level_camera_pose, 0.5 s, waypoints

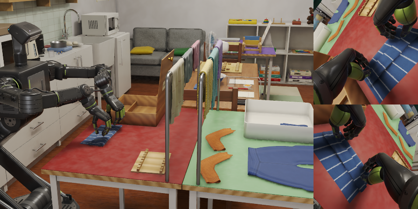R -279 697 1770, -15 99 -2, 98 15 14, 14, tips 15 33 125, 21 61 125, 4 61 125, -13 62 122, -27 64 109. L -232 695 1912, -11 99 9, -82 -14 55, 14, tips 15 -32 124, 21 -62 125, 4 -61 125, -13 -62 122, -28 -64 109. Base. Camera 1527, 0 30 95, 100 1 0
R430674693485599498598515514014t500500500i500500500m500500500r500500500l500500500 L442674728489599509418486555014t500500500i500500500m500500500r500500500l500500500 B500500500

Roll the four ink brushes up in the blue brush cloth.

R430675691488599501599512505014i500499501m500501501l500500501 L443675729491600504413490547014t500501500i500501499m500500501
